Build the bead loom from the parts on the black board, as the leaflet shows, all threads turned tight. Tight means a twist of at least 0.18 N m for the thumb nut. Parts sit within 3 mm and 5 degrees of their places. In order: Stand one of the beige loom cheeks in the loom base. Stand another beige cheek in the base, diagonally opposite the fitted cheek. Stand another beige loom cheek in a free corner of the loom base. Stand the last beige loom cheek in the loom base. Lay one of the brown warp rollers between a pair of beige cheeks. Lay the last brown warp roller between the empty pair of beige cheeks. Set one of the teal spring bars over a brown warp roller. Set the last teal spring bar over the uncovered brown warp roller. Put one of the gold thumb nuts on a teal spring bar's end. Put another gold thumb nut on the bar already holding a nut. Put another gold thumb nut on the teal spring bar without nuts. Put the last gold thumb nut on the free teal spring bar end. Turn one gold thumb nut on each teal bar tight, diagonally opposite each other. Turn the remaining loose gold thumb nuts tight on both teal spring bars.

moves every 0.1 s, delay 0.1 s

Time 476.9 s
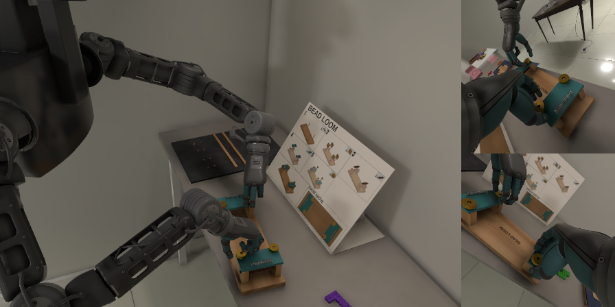C534 R506691421500600499583501555039t515520624i524574625m506574625r490540566e417654353 L516690474500600501493499600039t516480625i524427625m506427625r490459566e461634567

R500500500501453501500 L499500499500454500500e478522511
R500499500500453501500 L499500498499453500500e473538499
R500499500500451500500 L500500500500451499500e475540490
R500500500500449500500 L501500500501449499500
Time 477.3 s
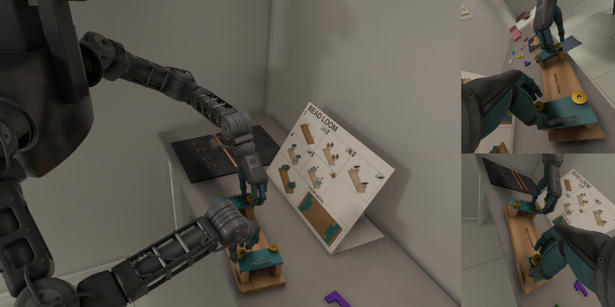C534 R506691421500600499538501592039t515520624i524574625m506574625r490540566e423649352 L515690474500600500439500579039t516480625i524427625m506427625r490459566e453643570

R501500500501448500500 L502500500501447499500
R501499500500447500500 L502500500500447499500
R500500500500447500500 L501500500500446499500
R500500500499451500500 L500500500501450499500
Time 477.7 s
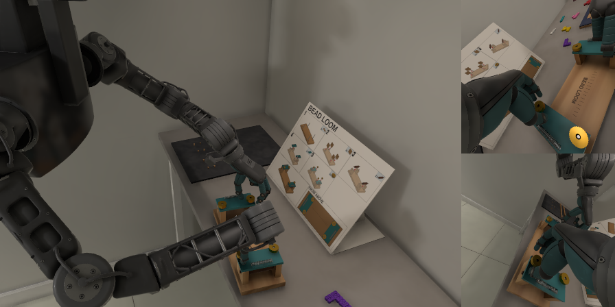C534 R506691421500600500456500590039t515520624i524574625m506574625r490540566e440643364 L516690474500600499400500507039t516480625i524427625m506427625r490459566e448657556

R500500500499460501500 L500500499501460500500
R500499500499472500500 L500500500501472500500
R500500500500485500500 L499501500502484500500e505501484
R500500500500493500500 L499501500501493500500
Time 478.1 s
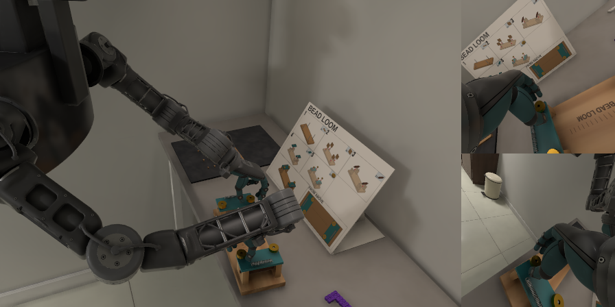C534 R506691421500600500423500563039t515520624i524574625m506574625r490540566e448638373 L516690474501600500407500464039t516480625i524427625m506427625r490459566e449661544

hold
hold
hold
hold
hold
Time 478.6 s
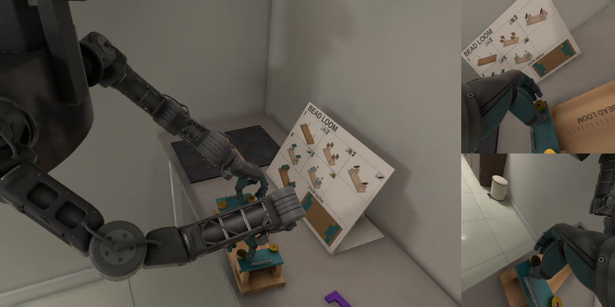C534 R506691421500600500421500562039t515520624i524574625m506574625r490540566e448638374 L516690474500600500407500463039t516480625i524427625m506427625r490459566e450661544

R503501500t500503500i500497500m500497500 L500500501t499496500i500503500m501503500
R505501500t500505500i500495500m500496500 L501500502t499494500i500504500m501505500
R504500500m500496500 Li500504500
Rt500504500i500495500m500496500 Lt500495500i500504500m500505500
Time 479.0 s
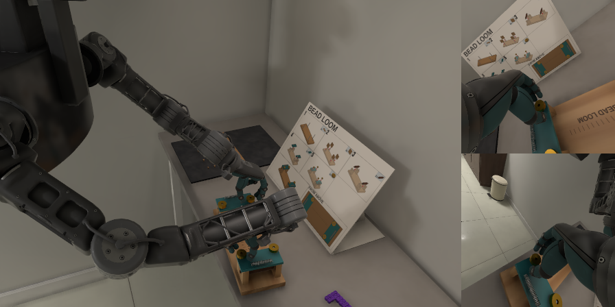C534 R508691421500600500421500562031t515524624i524570625m506570625r490540566e449637375 L516690475500600500407500463030t515475625i524430625m507431625r490459566e450661545

Rt500504500i500495500m500496500 Lt500495500i500504500m500505500
Ri500495500m500496500 Lt500495500i500504500m500505500
Rt500504500i500495500m500496500 Lt500495500i500504500m500505500
R501500500500502500500t500504500i500495500m500496500 L500499500501502501500t500501500i500504500m499500500
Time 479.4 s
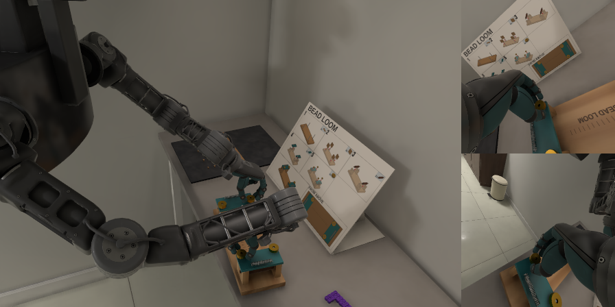C534 R508691421500600500421500562023t515527624i524565626m506565625r490540566e449637375 L516690475500600500407500463022t515472625i524435625m507435626r490459566e450661545

R500500500500511500500t500501500i499500500m500496500 L500500500500510501500i500504500
R500500500500522500500t500499500i500501499m500496500 L500501500500521500500i500505500m500500499
R499501500500535500500t500501500i499497499m501500500 L499501501500536500500t500493499i500501500m500504499
R499501500500546499500t501508498i499493499m500498499r500500499 L499501500500547501500t501488497i499502498m500506498r500500498
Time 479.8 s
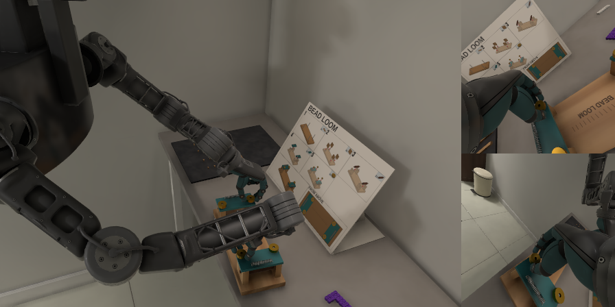C534 R508691421500600500443500582022t514527625i524565625m506562626r490540566e444641369 L516690475500600501400500491021t515473625i524438626m506435625r490459566e449659552

R499501499500552499500t502513497i499492499m500497498r500500497 L499500500499551501500t501483496i499505498m500507498r500500497
R499500500501552500500t503517495i499491498m500494497e462514467 L500500500499552501500i499507498m500507498e503474537
R499500500501551500500r500500497 L500500500499552501500r500500497
R499500500501550500500r500500497 L500500500499551501500m500508497r500500497
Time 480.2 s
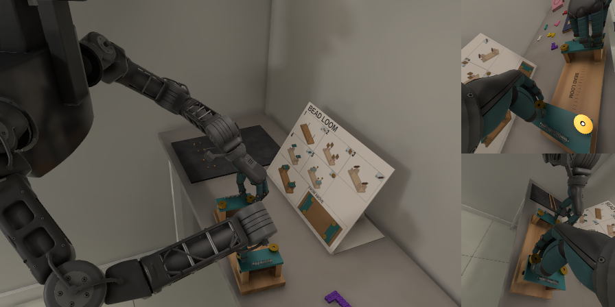C534 R508691421500600499513501599018t513529624i524563626m507562625r490540563e429647356 L516690475500600501421499561018t516471625i524438625m506437625r490459563e450649567

R498500501501549500500t504515496 L500500499499550501500t500485495i499506498m500507497e518468512
R498500501501549500500t505515496r500500497 L500500499499548501500r500499497e526460506
R498500501500547499500 L500500501499547501500e525469496
R498501501500546499500r500501497 L500500501499546501500
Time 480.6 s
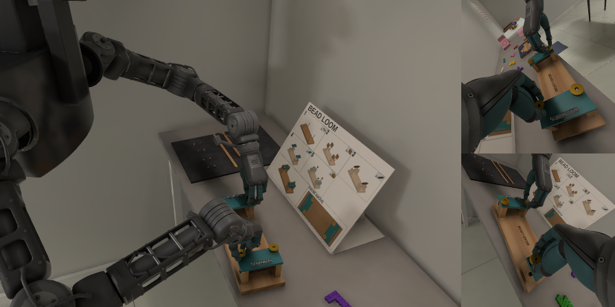C534 R508691420499600500568501573018t513529624i524563626m507562625r490541560e421649351 L516690474500600501470499595018t516471625i524438625m506437625r490459559e456639570

R499501502500547500500 L500500500499547501500r500499497
R499500502500550500500 L500500499500550501500
R499500502500552500500t506515496i498491497m499494498r500501498 L500500499500552501500
R499500501500553500500 L500499499500553501500
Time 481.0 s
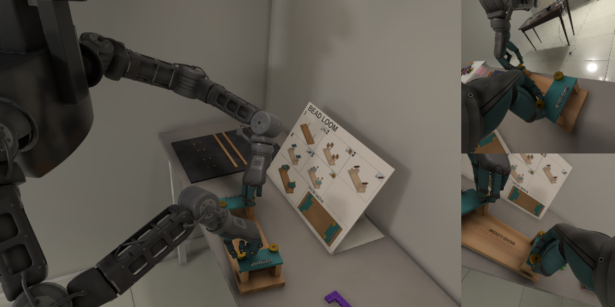C534 R507691420500600500600500504018t513529624i524563626m506562625r490542557e416659359 L516690475501600500546500589018t516471624i524438625m506437625r490458556e467635556

R500500501499548500500 L500499499500549501500e521489454
R500500502499538500500 L500499499500539501500
R500500502499525500500 L500499499501526501500t498485496r500499500
R500500501499512500500
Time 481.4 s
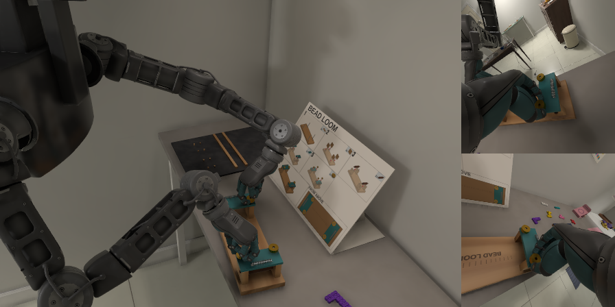C534 R507691420500600501589500454018t514529624i524563626m506562625r490542556e419665370 L516690475500600499584500554018t516471624i524438625m506437625r490458556e472632544

L499499498501504500500
hold
Rt505514496m500496498r500501500 Lt498486496i499504499m500506498
Rt503508498i499495498m500498499 Lt499492498i499502499m500503499
Rt500501500i500499500m500499500r500499500 Lt500499500i500501500m500501500
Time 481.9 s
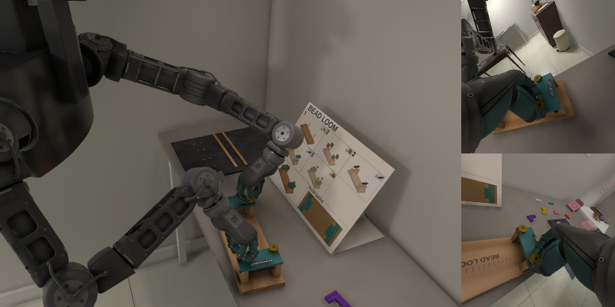C534 R507691420500600500586500448019t515529624i524563626m506562625r490543556e420665373 L516690475500600500587500548019t516471625i524437625m507436625r490457556e473631540

Rt500498500i500502500m500502500r500499500 Lt500502500i500498500m500498500
Rt500496500i500504500m500504500 L500499499t500504500i500496500m500496500
R500500501t501492500i500509500m500509500r500500502 Lt499507500i500491500m500492500r500501502
Ri500508500m500510500r500499505 Lt499507499r500501505
Rt500496500i500505500m500506500r500498506 Lt499504499i500495500r500501505
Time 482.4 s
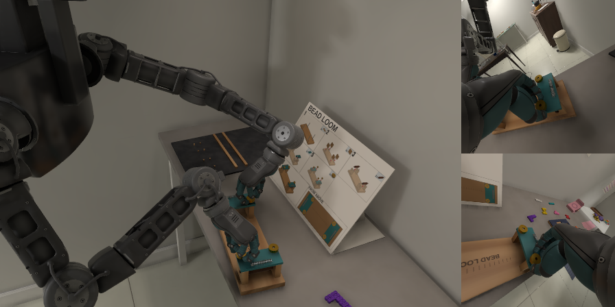C534 R507691421500600500586500449031t515523625i524570626m506568625r490542557e420665373 L516690474500600500588500548031t516477625i524431625m507431625r490457557e474631540

Rr500498506 Lt499501500r500501505
R500500500500498500500t500501500r500499505 L499500500500497500500i499500500r500501505
R500500500500492500500i500499500 L499500500500491500500t500499500r500502504
R500500500500479500500 L500501501500479500500r500501503
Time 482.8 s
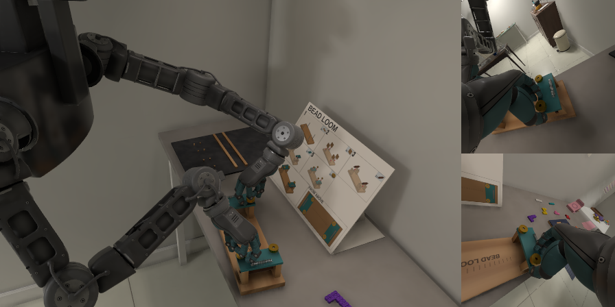C534 R507691421500600500587500451036t515521624i524573626m506572625r490540564e420665372 L516690474500600500586500551036t515479625i524428625m507428625r490459564e473632542

R500501500500463500500r500500501 L500501500500464499500
R500501500500452500500 L500501500500452499500e482507545
R499500500500448500500 L499501500500447500500
R500499500500448500500 L500500501500448500500
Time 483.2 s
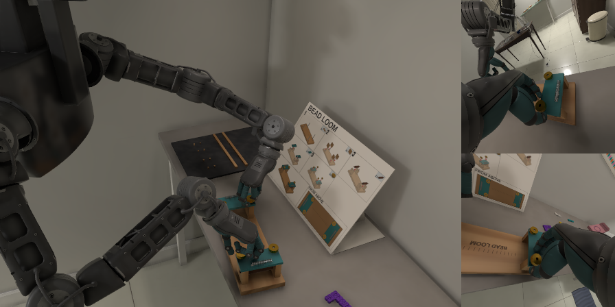C534 R507692421500600499600500494035t515522625i524572626m506572625r490540566e417661362 L516690474500600501555499583035t515478624i523428625m507428625r490460566e468634553

R501500499500450500500 L500500500500451499500
R501500499501452501500 L500500500499453499500
R501500500501452501500e517476488 L499500499499453499500e478514519
R501500500501452500500e526469490 L499500499500452500500e473533506
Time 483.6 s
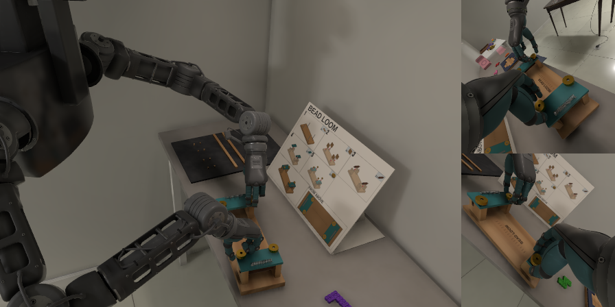C534 R507691421500600499574501568035t515522625i524572626m506572625r490540566e420649350 L516690475500600501479499598035t515478624i523428625m507428625r490460566e457637570

R501499499500451500500 L499500499500450500500e471543493
R501499497500450500500 L501500500500449499500
R501500501501448501500 L501500501501448499500
R502500502500448501500 L501500502501447499500
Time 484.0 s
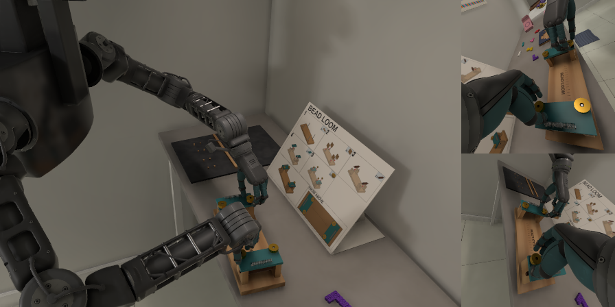C534 R507692421500600500512500599035t515522625i524572626m506572625r490540566e433642354 L516690474500600500420500560035t515478624i523428625m507428625r490460566e449651565

R502499501500447500500 L501500500500446499500
R501499499500447500500 L500500499501447499500
R500500500499455500500 L500500499501455500500
R501499500499466500500 L500500500501465500500
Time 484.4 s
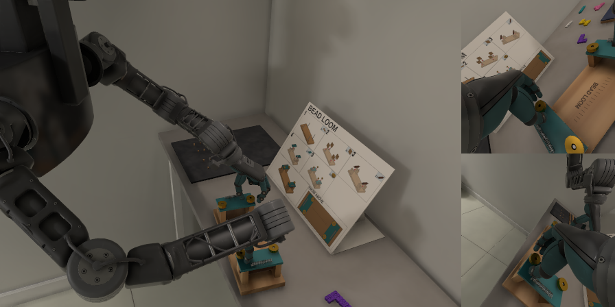C534 R508691421500600501441499581035t515522625i524572626m506572625r490540566e447637369 L516690475500600499401500490035t515478624i523428625m507428625r490460566e448661550

R500500500499479500500 L499501501501478500500
R500500500499489500500 L499501500501489500500
hold
L500500499501499501500
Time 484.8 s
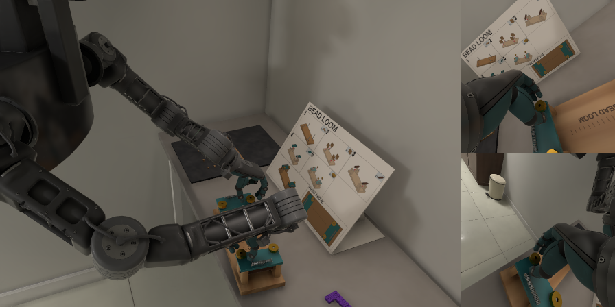C534 R508691421500600500422500562035t515522625i524572626m506572625r490540566e450635373 L516690475501600500407500463035t515478624i523428625m507428625r490460566e448662544

R500501500 L500500500
Re501497498
hold
hold
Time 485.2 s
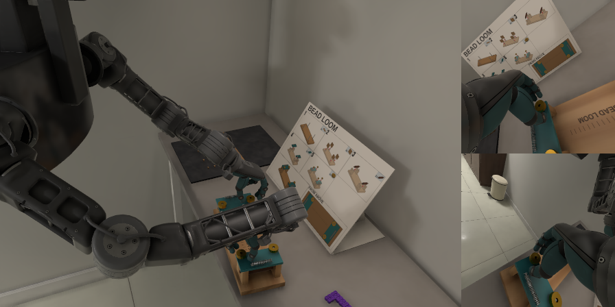C534 R508691421500600499421500562035t515522625i524572626m506572625r490540566e450635373 L516690475500600500407500462035t515478624i523428625m507428625r490460566e449662543

Rt500504500i500495500m501497501 Lt500497500i500503500m500504500
R499499500t500505500i500494500m501496501 Lt500496500i500504500m500505500
Rt500505500i500494500m500495500 Lt500496500i500504500m500505500
Rt500505500i500494500m500494500 Lt500496500i500504500m500505500
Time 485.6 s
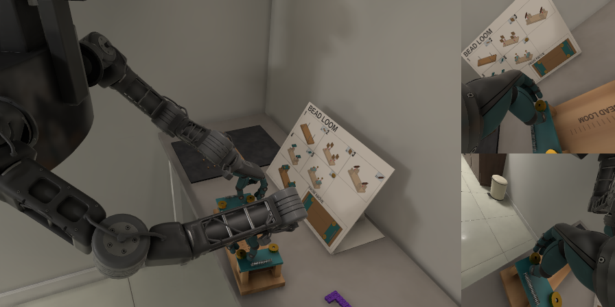C534 R508691421500600499422500562028t515525625i524567626m507569626r490540566e450634373 L516690475500600500407500463029t515476624i523431625m507432625r490460566e449662543

Rt500505500i500494500m500494500 Lt500497500i500504500m500505500
Rt500505500i500498500m500495500 Lt500497500i500504500m500505500
Rt500499500m500494500 Lt500497500i500505500m500501500
R500500500501501500500t500502499i499497499m500499499 L500500500500502500500t500501500i500505500
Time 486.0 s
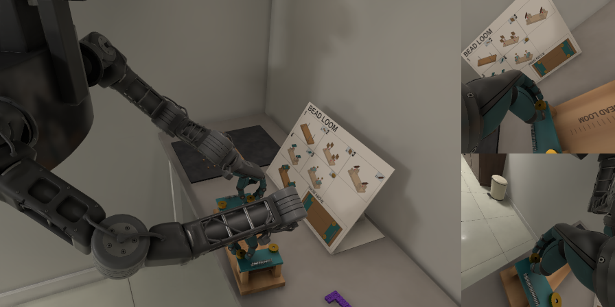C534 R508691421500600499422500562021t515528625i524564626m506564626r490540566e450634373 L516690475500600500407500463022t515473624i523435625m507436626r490460566e449662543

R500500500501510500500t500507498i499492498m500497498 L500500500500511500500t500499500i500501500m500502499
R500501500500522500500t501514497i499491498m500496498r500500497 L499501500499522500500t500494498i500502499m500505498r500500499
R500501500500536500500t501512497m500495498 L499501500499535500500t501489497i499503498m499507497r500500497e498489536
R499501500500546500500t502512497r500500497 L499501500500546501500i499504498m500506498
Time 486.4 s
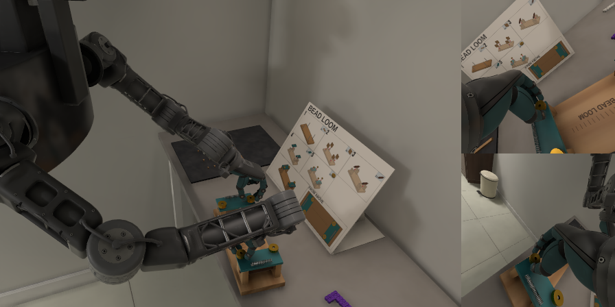C534 R508691421500600500436500577019t514529624i525563626m507563625r490540564e445637367 L516690475500600500401500483020t516472624i524436626m507437625r490460565e448660552

R499501500500551500500t503513497i498492498m499495498r500500497 L499501500500552501500t500490497i499505498r500500497
R499501500501552499500t504514496i498492497e463509464 L499500500499552501500t499489497i499506498m500506498r500500497
R498501500501552499500t504516495i498491497m499494497r500500497 L499500500499551501500t499487497m500507498
R498501500501551500500t504517495m500495498r500501497 L499501500499550501500t499488497r500500497
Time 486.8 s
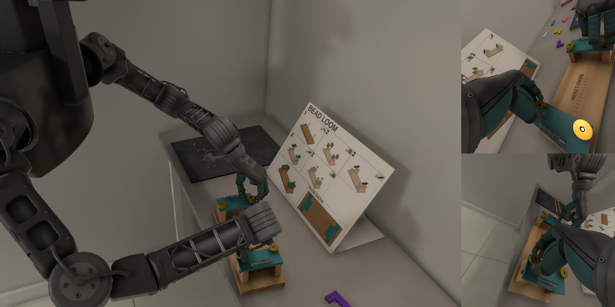C534 R508691421500600499504501600018t513529624i525562626m506562625r490540561e431641352 L516690475500600501415499553019t516471624i524437625m506437625r490459561e449651566

R498501501501549500500t504516496e470512485 L500501500499550501500r500499497e515475510
R498500502501547500500t505516496r500501498e470528501 L499501500499549501500e521472503
R498500502501548500500e471538514 L499501500499549501500r500499497e525473495
R499501501500550500500t506516496m500494498r500501498 L499500501500549501500
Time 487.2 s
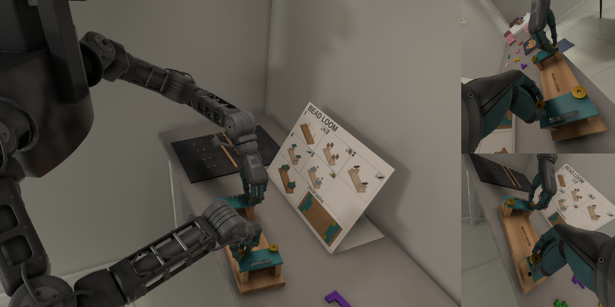C534 R507691421500600500561500580018t512529624i525562626m506562625r490541558e422646349 L516690474500600501462499593019t516471624i523437625m507438625r490459558e454643569

R499501501500551500500 L499500500500550501500
R499500501500552500500 L500500500500552501500r500499499
R499501501500553500500t507516495r500502499 L500500500499553501500
R499501501500553500500 L500500500500553501500
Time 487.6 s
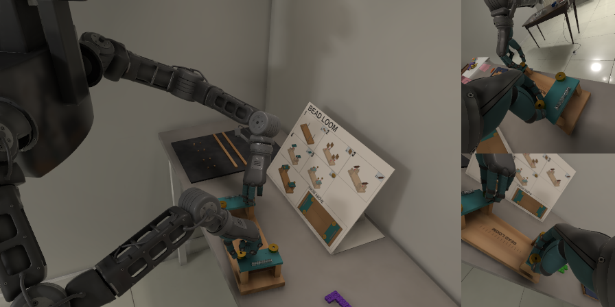C534 R507691420500600500598500520018t513530624i525562626m506562625r490542556e415658357 L516690475500600500532499595019t516471624i523437625m507438625r490458556e464638559

R500500501499547500500 L500500500500546501500
R500500502499536500500 L500499499501536500500
R500500502499523501500 L500499500501523500500
hold
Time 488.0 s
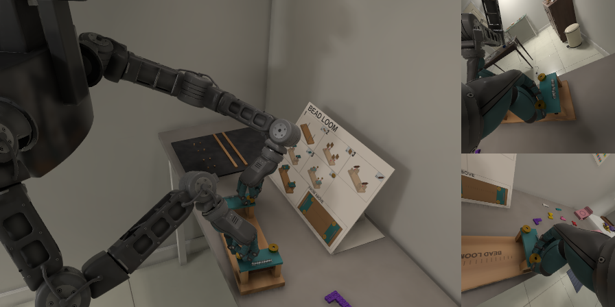C534 R507691420501600500590500456018t514529624i525563626m506562625r490544555e418666372 L516690474500600500583500556019t516471624i523437625m507438625r490457556e472635542

hold
Rt505515496 Lt498487497m499506498
Rt502507499i499495499m500497499 Lt499494499i500503500m500503499
R500500501500500500500t500499500i500501500m500501500 L500500500500501500500t500501500i500499500m501500500
Rt500498500i500502500m500502500 Lt500502500i500497500m501498500
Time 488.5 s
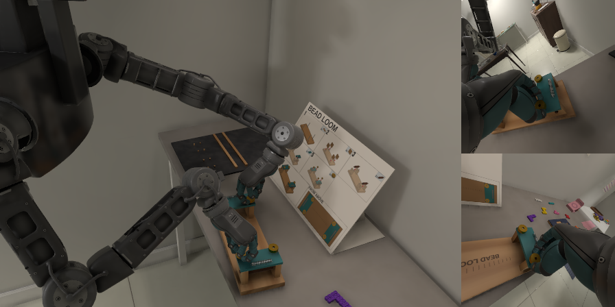C534 R507691420500600500586500448018t515529624i525563626m506562625r490544555e419667375 L516690474500600500587500549019t516472624i524437625m506438625r490457556e472634540

Rt500496500i500504500m500504500 L500500500500500500500t500504500i500495500m500496500
Rt501492500i500510500m500509500r500499503 Lt499506500i500493500m499490500r500501503
Rt501493500i499508500m500510500r500499505 Lt499506500r500502506
Rt501497500i499505499m500506500r500499505 Lt499503500m500494500r500502508
